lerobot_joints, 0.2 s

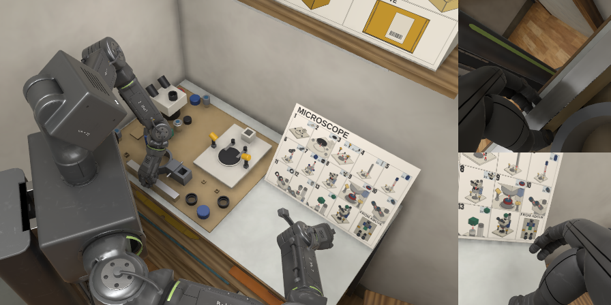R joints 84 39 -115 102 34 -41 102, 550 -92 197, 0 31 -95, 100 -1 0, 55, tips 13 6 104, 20 73 105, 5 73 106, -8 34 55, -18 32 50. L joints 59 75 -125 99 -72 44 32, 197 367 22, 14 -8 -99, 86 51 8, 25, tips 13 -21 105, 20 -62 106, 5 -56 106, -8 -33 56, -18 -33 50. Torso joints 855. Base. Camera 149 -554 1278, 21 59 -78, 94 -34 0
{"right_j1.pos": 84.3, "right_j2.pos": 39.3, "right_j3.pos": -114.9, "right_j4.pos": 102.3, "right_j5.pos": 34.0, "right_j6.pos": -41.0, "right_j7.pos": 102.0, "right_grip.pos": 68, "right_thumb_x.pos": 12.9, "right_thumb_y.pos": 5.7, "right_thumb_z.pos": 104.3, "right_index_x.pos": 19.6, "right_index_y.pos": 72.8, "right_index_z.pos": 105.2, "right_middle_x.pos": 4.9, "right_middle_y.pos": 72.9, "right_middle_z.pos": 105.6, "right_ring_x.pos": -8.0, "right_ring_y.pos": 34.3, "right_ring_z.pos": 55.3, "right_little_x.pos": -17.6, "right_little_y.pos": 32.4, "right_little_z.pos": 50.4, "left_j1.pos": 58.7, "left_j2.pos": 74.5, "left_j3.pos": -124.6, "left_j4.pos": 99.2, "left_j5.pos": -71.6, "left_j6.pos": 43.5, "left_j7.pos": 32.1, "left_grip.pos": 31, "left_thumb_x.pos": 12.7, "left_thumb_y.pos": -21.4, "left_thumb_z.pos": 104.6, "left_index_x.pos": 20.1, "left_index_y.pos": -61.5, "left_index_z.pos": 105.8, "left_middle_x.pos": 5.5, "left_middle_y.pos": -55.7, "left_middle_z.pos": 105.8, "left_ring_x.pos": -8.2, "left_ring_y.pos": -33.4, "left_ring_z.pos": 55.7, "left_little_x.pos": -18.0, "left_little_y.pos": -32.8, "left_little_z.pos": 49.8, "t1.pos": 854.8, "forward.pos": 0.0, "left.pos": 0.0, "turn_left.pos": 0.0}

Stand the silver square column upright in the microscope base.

{"right_j1.pos": 84.3, "right_j2.pos": 39.3, "right_j3.pos": -114.9, "right_j4.pos": 102.2, "right_j5.pos": 34.1, "right_j6.pos": -40.9, "right_j7.pos": 102.0, "right_grip.pos": 68, "right_thumb_x.pos": 13.0, "right_thumb_y.pos": 5.5, "right_thumb_z.pos": 104.2, "right_index_x.pos": 19.5, "right_index_y.pos": 72.6, "right_index_z.pos": 105.2, "right_middle_x.pos": 4.9, "right_middle_y.pos": 72.8, "right_middle_z.pos": 105.6, "right_ring_x.pos": -8.0, "right_ring_y.pos": 34.3, "right_ring_z.pos": 55.3, "right_little_x.pos": -17.9, "right_little_y.pos": 32.9, "right_little_z.pos": 49.9, "left_j1.pos": 58.8, "left_j2.pos": 74.5, "left_j3.pos": -124.6, "left_j4.pos": 99.1, "left_j5.pos": -71.6, "left_j6.pos": 43.6, "left_j7.pos": 32.1, "left_grip.pos": 7, "left_thumb_x.pos": 16.2, "left_thumb_y.pos": -54.1, "left_thumb_z.pos": 89.6, "left_index_x.pos": 18.1, "left_index_y.pos": -40.5, "left_index_z.pos": 99.3, "left_middle_x.pos": 4.5, "left_middle_y.pos": -39.2, "left_middle_z.pos": 97.3, "left_ring_x.pos": -8.2, "left_ring_y.pos": -33.4, "left_ring_z.pos": 53.7, "left_little_x.pos": -18.0, "left_little_y.pos": -32.8, "left_little_z.pos": 47.8, "t1.pos": 854.8, "forward.pos": 0.0, "left.pos": 0.0, "turn_left.pos": 0.0}
